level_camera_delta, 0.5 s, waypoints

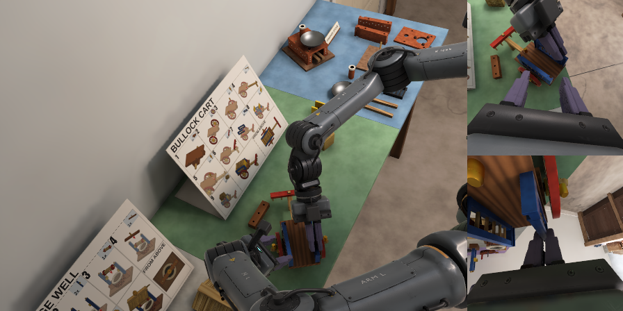R 82 1124 555, 7 71 -70, 99 0 11, 9. L -16 1057 514, 51 71 48, 59 12 -80, 54. Base. Camera 1234, -9 79 61, 99 12 0

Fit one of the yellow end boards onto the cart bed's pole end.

R500496502500500500515 L500500500 B500500500
